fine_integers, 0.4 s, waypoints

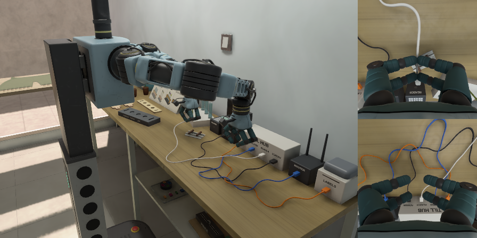R 411 -376 130, 0 0 -100, 0 100 0, 20, tips 19 -18 109, 19 18 109, -19 18 109, -19 -18 109. L 426 -6 92, -3 1 -100, 1 100 1, 0, tips 19 6 110, 19 -7 110, -19 -7 109, -19 6 109. Base. Camera -226 -1046 602, 46 81 -37, 87 -50 -2
41083,-37573,13004,-2,-31388,-15,2007,1857,-1840,10871,1857,1787,10889,-1857,1797,10913,-1857,-1797,10884,42603,-637,9195,-113,-31142,-172,0,1857,621,10964,1857,-745,10967,-1857,-707,10928,-1857,647,10903,0,0,0

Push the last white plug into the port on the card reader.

41096,-37519,13010,-3,-31385,-17,2025,1857,-1778,10846,1857,1782,10875,-1857,1797,10891,-1857,-1738,10879,50599,-1064,3730,-1583,-31176,-42,0,1857,296,10745,1857,-262,10645,-1857,-287,10658,-1857,256,10650,-3,-1,-1
